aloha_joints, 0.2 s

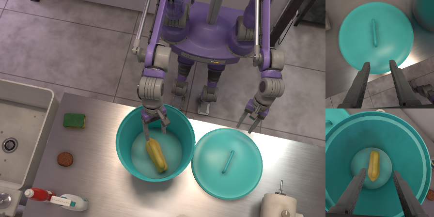R joints -2 13 73 7 60 142, 574 -127 299, 38 12 -92, 59 -79 14, 56. L joints 11 -9 100 15 60 148, 441 217 178, 42 -12 -90, -28 -96 0, 40. Torso joints 299. Camera 841 -42 1461, -30 -7 -95, -22 98 0
[0.194, -0.152, 1.745, 0.258, 1.055, 2.589, 0.51, -0.044, 0.223, 1.280, 0.115, 1.050, 2.478, 0.69, 0.299]

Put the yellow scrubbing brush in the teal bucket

[0.195, -0.153, 1.744, 0.259, 1.055, 2.589, 0.51, 0.006, 0.117, 1.219, 0.148, 1.040, 2.419, 0.69, 0.299]
